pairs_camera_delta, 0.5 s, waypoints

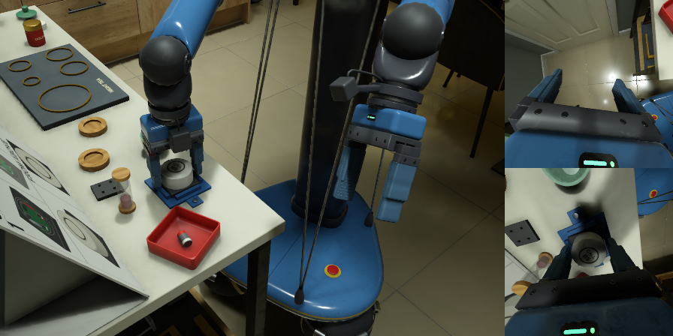R -138 6 905, -2 76 65, 89 -28 36, 68. L 149 43 660, -24 96 12, -35 -20 91, 94. Camera 632, 3 -76 -65

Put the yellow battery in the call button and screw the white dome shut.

R: position x=+0 y=+0 z=+0 rotation rx=+1.1 ry=-37.8 rz=-31.9 | L: position x=+0 y=+0 z=+0 rotation rx=+0.6 ry=+0.3 rz=+0.2
